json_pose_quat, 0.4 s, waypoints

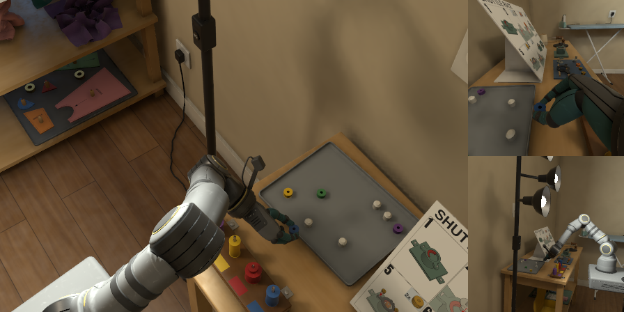R 513 -43 78, 67 -27 -69, -39 -92 -1, 7, tips 13 24 104, 13 51 105, 6 37 54. Base. Camera 33 -413 1214, 37 43 -83, 76 -66 0
{"arm": {"position": [0.513, -0.043, 0.078], "rotation": [0.073, 0.902, -0.185, 0.384], "gripper": 0.007, "thumb": [0.013, 0.024, 0.104], "index": [0.013, 0.051, 0.105], "middle": [0.006, 0.037, 0.054]}, "base": [0.000, 0.000, 0.000]}

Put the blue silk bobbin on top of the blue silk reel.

{"arm": {"position": [0.422, -0.093, 0.110], "rotation": [0.084, 0.897, -0.206, 0.383], "gripper": 0.000, "thumb": [0.013, 0.034, 0.102], "index": [0.015, 0.040, 0.102], "middle": [0.005, 0.037, 0.054]}}
